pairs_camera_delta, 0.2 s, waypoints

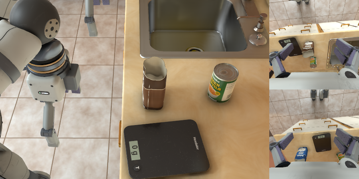R -142 53 619, 0 66 75, 9 -75 66, 120. L -93 -180 793, 8 65 75, 8 -76 65, 120. Camera 739, 0 -66 -75

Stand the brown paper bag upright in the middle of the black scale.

R: position x=+0 y=+0 z=+0 grip=+1 | L: position x=+36 y=+28 z=+6 rotation rx=-0.5 ry=+4.7 rz=-6.8
